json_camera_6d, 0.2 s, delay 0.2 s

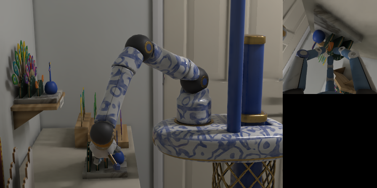R -137 217 1522, -6 38 92, -100 2 -7, 22, tips 0 -21 146, 15 10 146, -15 10 145. Base. Camera 1394, -1 -98 -20
{"arm": {"position": [-0.137, 0.217, 1.522], "rotation": [0.050, 0.925, -0.378, -0.997, 0.023, -0.075], "gripper": 0.022, "thumb": [0.000, -0.021, 0.146], "index": [0.015, 0.010, 0.146], "middle": [-0.015, 0.010, 0.145]}, "base": [0.000, 0.000, 0.000]}

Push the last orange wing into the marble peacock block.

{"arm": {"position": [-0.149, 0.152, 1.583], "rotation": [0.053, 0.894, -0.445, -0.997, 0.025, -0.069], "gripper": 0.034, "thumb": [0.000, -0.026, 0.146], "index": [0.021, 0.013, 0.146], "middle": [-0.022, 0.012, 0.147]}, "base": [0.000, 0.000, 0.000]}
